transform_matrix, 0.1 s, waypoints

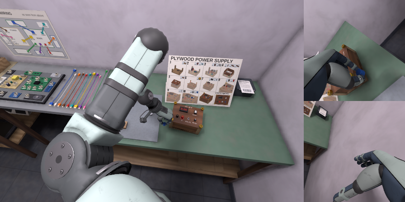R 333 -453 549, 0 0 -100, 100 0 0, 81, tips 13 -10 103, 18 89 104, 3 90 105, -11 90 102. L 414 251 123, -1 0 -100, -60 80 0, 4, tips 13 -26 104, 13 -49 106, 6 -37 56, -9 -35 50. Base. Head 43 52. Camera 109 51 764, 45 42 -79, 69 -73 0
right matrix: 0.000 1.000 -0.002 0.333 1.000 0.000 0.001 -0.453 0.001 -0.002 -1.000 0.549; gripper: 0.081; thumb: 0.013 -0.010 0.103; index: 0.018 0.089 0.104; middle: 0.003 0.090 0.105; ring: -0.011 0.090 0.102
left matrix: -0.803 -0.596 -0.012 0.414 -0.596 0.803 -0.004 0.251 0.012 0.004 -1.000 0.123; gripper: 0.004; thumb: 0.013 -0.026 0.104; index: 0.013 -0.049 0.106; middle: 0.006 -0.037 0.056; ring: -0.009 -0.035 0.050
base: 0.000 0.000 0.000
head: 0.757 0.906

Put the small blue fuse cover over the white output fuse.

right matrix: 0.000 1.000 0.000 0.331 1.000 0.000 0.001 -0.453 0.001 0.000 -1.000 0.550
left matrix: -0.807 -0.590 -0.004 0.461 -0.590 0.807 0.001 0.215 0.002 0.003 -1.000 0.121; gripper: 0.001; thumb: 0.013 -0.031 0.103; index: 0.014 -0.045 0.104; middle: 0.006 -0.037 0.057
head: 0.747 0.907
